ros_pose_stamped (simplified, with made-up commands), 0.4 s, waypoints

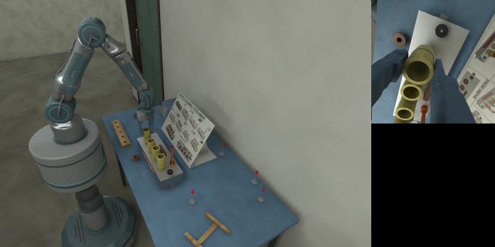R 438 -101 168, 0 0 -100, 100 4 0, 43. Base. Camera 113 -1123 1009, 39 70 -60, 88 -47 1
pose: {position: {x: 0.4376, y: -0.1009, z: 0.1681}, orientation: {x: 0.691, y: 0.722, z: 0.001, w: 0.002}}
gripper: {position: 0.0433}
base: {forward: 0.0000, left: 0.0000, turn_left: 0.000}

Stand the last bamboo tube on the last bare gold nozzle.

pose: {position: {x: 0.4377, y: -0.1014, z: 0.1640}, orientation: {x: 0.691, y: 0.723, z: 0.001, w: 0.002}}
gripper: {position: 0.0338}
